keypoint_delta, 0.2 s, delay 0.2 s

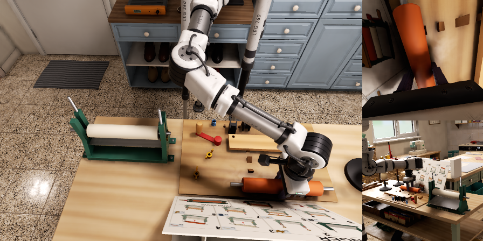R 287 680 250, 0 100 0, 6 0 100, 43. Base. Camera 707, -2 80 60, 100 2 0

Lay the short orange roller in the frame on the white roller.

R500487500500499510499499492 B500500500
